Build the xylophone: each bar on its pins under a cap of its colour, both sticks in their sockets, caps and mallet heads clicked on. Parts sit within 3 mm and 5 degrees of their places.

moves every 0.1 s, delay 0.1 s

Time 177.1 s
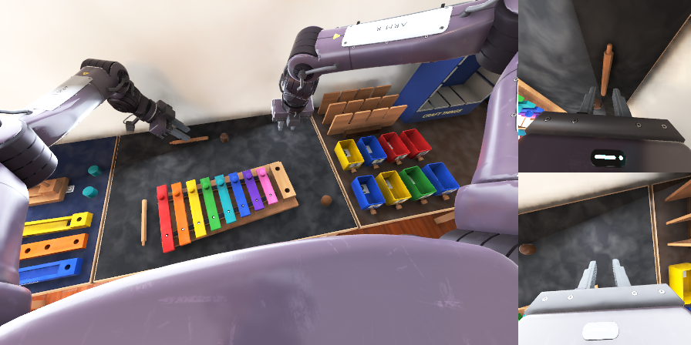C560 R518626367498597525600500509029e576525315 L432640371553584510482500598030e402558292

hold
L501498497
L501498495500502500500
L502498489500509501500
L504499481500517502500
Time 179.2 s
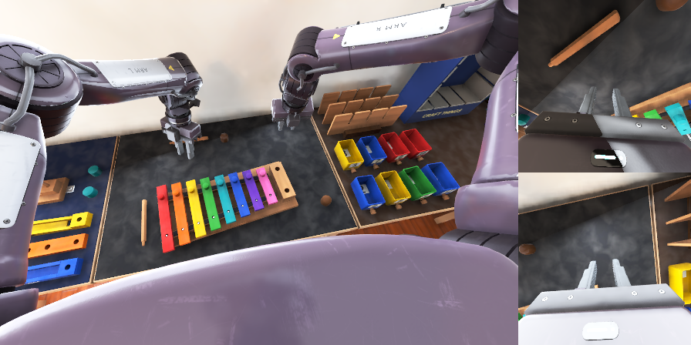C560 R518626367498597525600500509029e576525315 L433640352486597479583499444030e426537301

L495500528504539497500e509515503
L495499530504538496500e508515502
L495500528503536496500e509516502
L496499525502531496500e512517503
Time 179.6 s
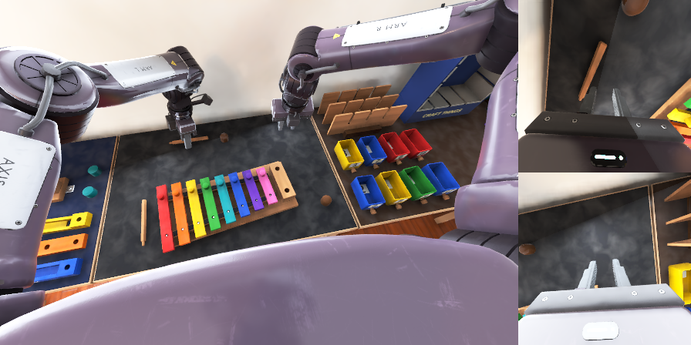C561 R518626367498597525600500509029e576525315 L431641365483598493538500408030e428542301

L497500516501521497500e512515502
L498500507501511498500
L499498502501505499500
hold
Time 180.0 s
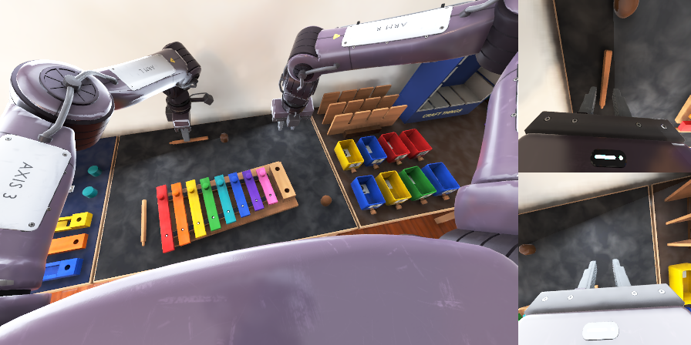C561 R518626367498597525600500509029e576525315 L430641371486599497518500402030e430545302

hold
hold
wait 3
L498499497
hold
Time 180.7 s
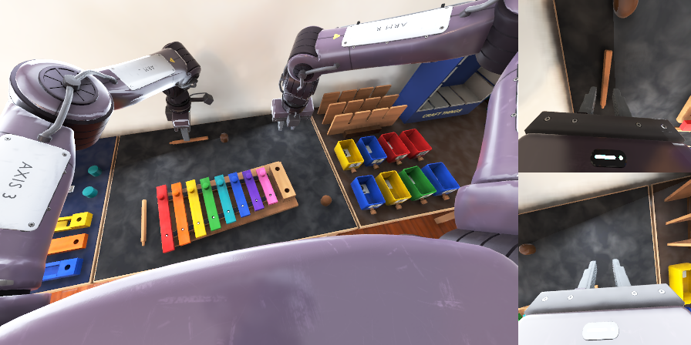C561 R518626367498597525600500509029e576525315 L430641371486599498518500402030e430545302

L499500497
hold
hold
hold
L500499495500498501500
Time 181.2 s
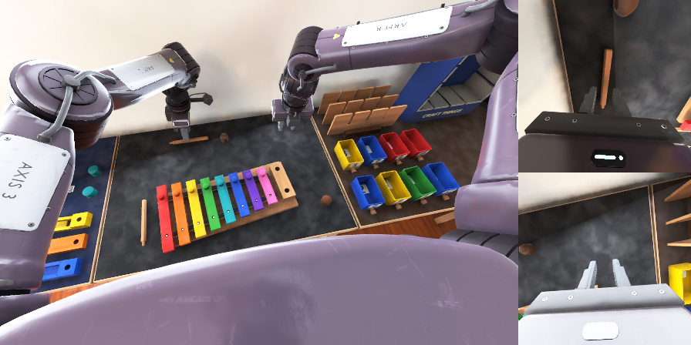C561 R518626367498597525600500509029e576525315 L430641371486599498518500402030e430545302

L501499489499491501500
L501499482499483502500
L502499474499473503500
L503499467498466504500
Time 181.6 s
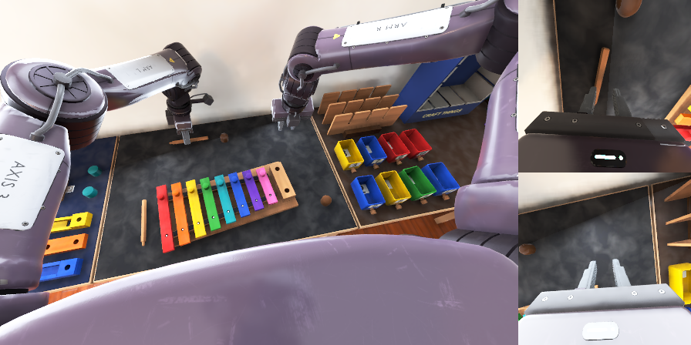C561 R518626367498597525600500509029e576525315 L430641366484598494536500407030e428544301

L504499466497463504500
L505499467496461504500e499500500
L505499471496460503500e501496500
L505498474495461503500e502497501
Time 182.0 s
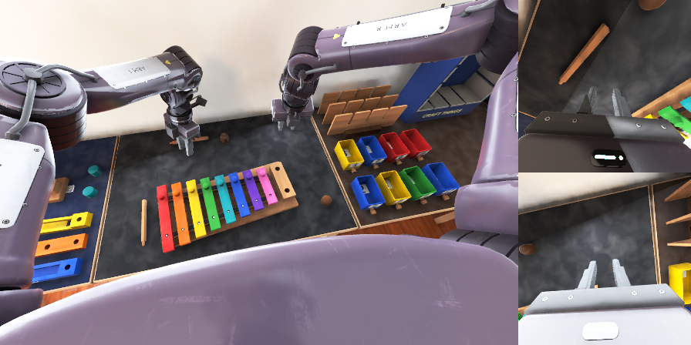C561 R518626367498597525600500509029e576526315 L433641352486597480581500442030e423544301

L504499478495461502500e501500499
L503499482495461501500e497502499
Re496500501 L502498488495460500500e497503499
L502500493494461499500e498507500
